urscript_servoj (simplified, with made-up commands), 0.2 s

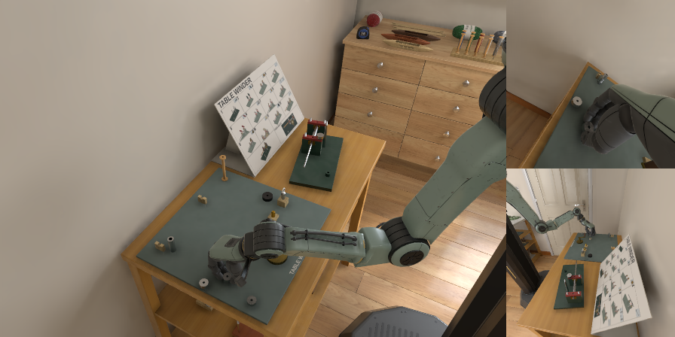R joints -28 15 94 -25 -81 42, 625 202 27, 0 -1 -100, 96 -28 0, 17, tips 20 39 148, 31 76 150, 8 74 150, -13 48 78. Torso joints 673. Base. Camera 332 761 976, 26 -70 -66, -94 -34 -2
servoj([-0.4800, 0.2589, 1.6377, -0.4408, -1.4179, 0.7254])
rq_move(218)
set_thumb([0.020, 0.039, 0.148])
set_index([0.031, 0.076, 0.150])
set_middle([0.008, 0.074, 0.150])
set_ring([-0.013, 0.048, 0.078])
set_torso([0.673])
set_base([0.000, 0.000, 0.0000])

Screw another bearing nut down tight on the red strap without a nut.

servoj([-0.4802, 0.2618, 1.6572, -0.4396, -1.4378, 0.7159])
rq_move(251)
set_thumb([0.020, 0.046, 0.146])
set_index([0.030, 0.071, 0.149])
set_middle([0.008, 0.070, 0.148])
set_ring([-0.013, 0.048, 0.074])
set_base([0.000, 0.000, -0.0002])
